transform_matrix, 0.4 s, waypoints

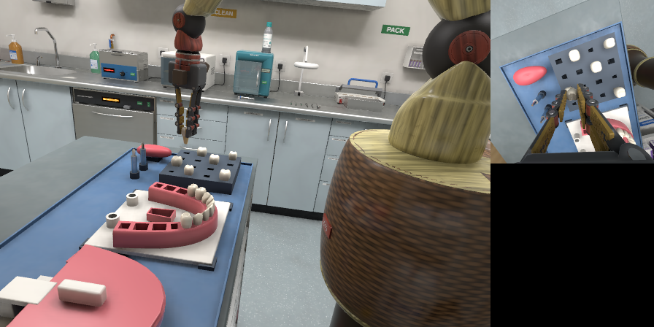R 557 -289 146, 1 -1 -100, -92 38 -1, 22. Base. Camera 415 565 404, -4 -92 -38, -100 0 10
matrix: -0.384 -0.923 0.007 0.557 -0.923 0.384 -0.009 -0.289 0.006 -0.010 -1.000 0.146; gripper: 0.022
base: 0.000 0.000 0.000

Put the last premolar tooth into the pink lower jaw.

matrix: -0.705 -0.709 0.000 0.539 -0.709 0.705 0.004 -0.138 -0.003 0.003 -1.000 0.146; gripper: 0.000
